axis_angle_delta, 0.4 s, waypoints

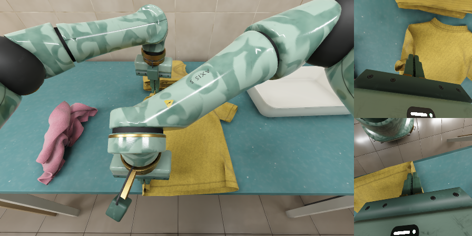R 342 81 47, 0 13 -99, 1 99 13, 2. L 645 80 100, 8 9 -99, -1 -100 -9, 2. Base. Head 0 49. Camera 226 0 417, 66 0 -75, 0 -100 0

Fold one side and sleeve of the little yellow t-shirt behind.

right position: 0.0 -1.4 0.0; rotation: 1.00 0.01 0.01 2.3; gripper: 0.0
left position: 0.0 -4.2 -0.3; rotation: 0.65 -0.74 -0.15 2.9; gripper: 0.1
base: 0.0 0.0 0.0
head: -0.1 0.0
